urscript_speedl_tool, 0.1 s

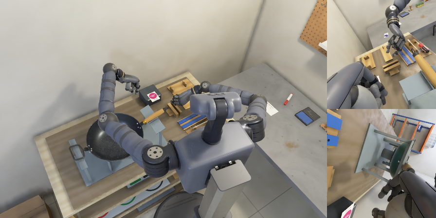R 88 1294 1105, -75 46 48, -46 16 -87, 11, tips 15 28 124, 15 65 126, 6 44 74, -10 40 66, -21 39 60. L -141 1182 1054, 14 97 -22, -84 0 -55, 0, tips 21 -44 80, 17 -48 124, 6 -44 74, -10 -40 66, -22 -39 60. Base. Camera 1478, 1 78 62, 100 -2 0

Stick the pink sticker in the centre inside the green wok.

speedl(in_tool([0.079, 0.006, 0.072, 0.04, -0.14, -1.37]), a=5) # right
rq_move(224) # right
set_thumb([0.000, 0.000, 0.000]) # right
set_index([0.000, 0.000, 0.000]) # right
set_middle([0.000, 0.000, 0.000]) # right
set_ring([0.000, 0.000, 0.000]) # right
set_little([0.000, 0.000, 0.000]) # right
speedl(in_tool([0.000, 0.000, 0.000, 0.00, 0.00, 0.00]), a=5) # left
rq_move(255) # left
set_thumb([0.000, 0.000, 0.000]) # left
set_index([0.000, 0.000, 0.000]) # left
set_middle([0.000, 0.000, 0.000]) # left
set_ring([0.000, 0.000, 0.000]) # left
set_little([0.000, 0.000, 0.000]) # left
set_base([0.000, 0.000, 0.00])
